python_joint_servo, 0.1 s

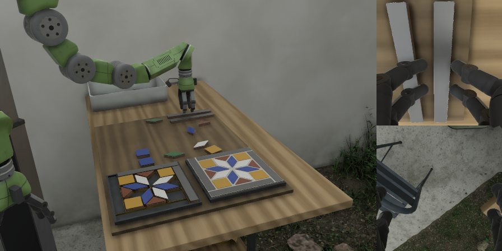R joints 11 -28 87 58 107 163 6, 445 -266 137, 0 0 -100, 0 100 0, 126, tips 18 -74 147, 18 74 147, -18 74 147, -18 -74 147. L joints 67 27 30 45 133 130 20, 295 698 53, 0 -1 -100, -69 72 0, 28, tips 18 22 147, 18 -22 147, -18 -22 147, -18 22 147. Torso joints 746. Base. Camera 1056 -575 630, -47 78 -41, 87 49 -5
right.servo_j([0.193, -0.488, 1.524, 1.020, 1.868, 2.840, 0.103])
right.gripper.move(0.126)
right.move_thumb(0.018, -0.074, 0.147)
right.move_index(0.018, 0.074, 0.147)
right.move_middle(-0.018, 0.074, 0.147)
right.move_ring(-0.018, -0.074, 0.147)
left.servo_j([1.167, 0.477, 0.526, 0.794, 2.326, 2.263, 0.348])
left.gripper.move(0.028)
left.move_thumb(0.018, 0.022, 0.147)
left.move_index(0.018, -0.022, 0.147)
left.move_middle(-0.018, -0.022, 0.147)
left.move_ring(-0.018, 0.022, 0.147)
torso.move(0.746)
base.move(0.000, 0.000, 0.000)

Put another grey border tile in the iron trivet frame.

right.servo_j([0.193, -0.487, 1.523, 1.019, 1.868, 2.839, 0.103])
left.servo_j([1.171, 0.492, 0.507, 0.791, 2.341, 2.236, 0.361])
left.move_index(0.018, -0.023, 0.147)
left.move_middle(-0.018, -0.023, 0.147)
left.move_ring(-0.018, 0.023, 0.147)
